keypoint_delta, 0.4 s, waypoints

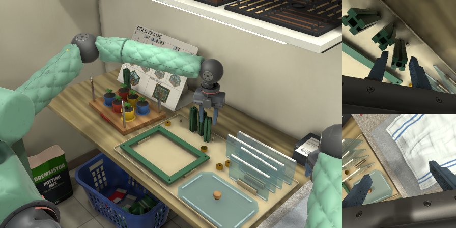R 379 673 675, 15 94 31, 39 23 -89, 110. L 141 814 1201, 0 100 0, 95 0 -32, 41. Base. Camera 920, 0 55 84, 100 0 0

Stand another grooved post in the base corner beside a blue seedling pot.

R500500500 L500520500501499500501499500 B500500500
